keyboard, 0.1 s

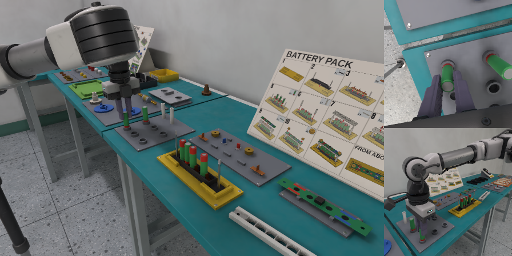R -232 354 809, 0 100 0, 80 0 60, 17. Base. Camera 409, -1 45 89, 100 1 0

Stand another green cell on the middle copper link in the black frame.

> r11 x6
